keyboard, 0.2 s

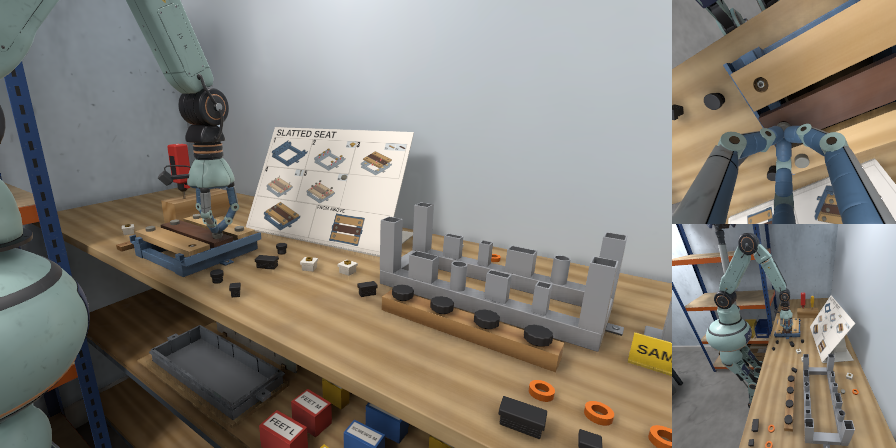R -267 272 852, 0 100 -1, 8 1 100, 2, tips 0 -9 145, 8 4 145, -8 5 145. Base. Camera 354, 0 30 95, 100 2 0

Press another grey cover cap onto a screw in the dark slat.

> f4 x2 thumb 0 3 -1 index -5 -2 -2 middle 5 -2 -3
